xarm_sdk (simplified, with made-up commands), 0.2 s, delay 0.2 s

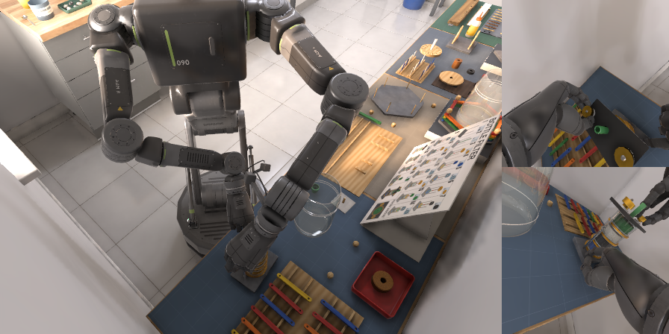R 437 108 10, 20 3 -98, 97 14 20, 0, tips 32 78 95, 29 110 121, 6 40 64, -10 37 59, -22 37 54. L 588 87 170, 0 0 -100, -51 86 0, 19, tips 16 -31 124, 23 -64 125, 7 -64 125, -10 -41 57, -21 -41 52. Base. Camera 865 92 893, -61 4 -79, 9 100 -2
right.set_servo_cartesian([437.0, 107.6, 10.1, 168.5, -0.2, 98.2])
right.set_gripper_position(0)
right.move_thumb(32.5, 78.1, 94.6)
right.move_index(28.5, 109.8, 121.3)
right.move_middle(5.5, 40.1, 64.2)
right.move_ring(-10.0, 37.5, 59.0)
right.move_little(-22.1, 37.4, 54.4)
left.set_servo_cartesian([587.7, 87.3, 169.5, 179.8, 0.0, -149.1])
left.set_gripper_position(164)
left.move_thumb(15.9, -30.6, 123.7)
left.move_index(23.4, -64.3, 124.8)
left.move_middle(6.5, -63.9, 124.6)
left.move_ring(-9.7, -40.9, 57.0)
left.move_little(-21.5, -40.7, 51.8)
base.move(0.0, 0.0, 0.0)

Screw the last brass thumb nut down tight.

right.set_servo_cartesian([435.0, 105.9, 4.7, 170.0, 0.2, 98.2])
right.move_thumb(32.4, 78.3, 94.4)
right.move_index(27.7, 100.3, 124.2)
right.move_middle(5.5, 39.9, 65.0)
right.move_ring(-10.0, 37.7, 59.1)
right.move_little(-21.7, 37.5, 55.2)
left.set_servo_cartesian([588.5, 87.7, 169.7, 179.9, -0.2, -183.3])
left.set_gripper_position(36)
left.move_thumb(14.8, -38.9, 121.2)
left.move_index(23.2, -59.4, 123.3)
left.move_middle(5.6, -57.8, 122.9)
left.move_ring(-10.7, -42.5, 55.6)
left.move_little(-21.2, -41.1, 51.5)
base.move(-0.2, 0.0, 0.0)
